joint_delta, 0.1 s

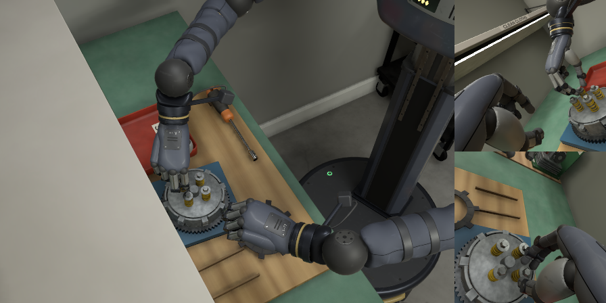R joints 25 38 -24 91 54 -66 -17, 570 -263 115, -1 -1 -100, 82 57 -1, 16, tips 15 31 124, 24 62 125, 6 63 126, -10 41 62, -22 40 57. L joints 50 14 -58 62 117 -39 -76, 612 -91 181, 15 -60 -79, -19 76 -62, 13, tips 15 -27 124, 15 -66 125, 7 -43 74, -10 -40 66, -21 -39 60. Torso joints 858. Base. Camera 999 203 1117, -44 -36 -82, -63 78 0

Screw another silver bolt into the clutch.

R585499459370703429154501t500501500i500500500m500499500r500500502l500500501 L500500501499501499499501t500500500i500500500m500500500r500500500l500500500 B500500500
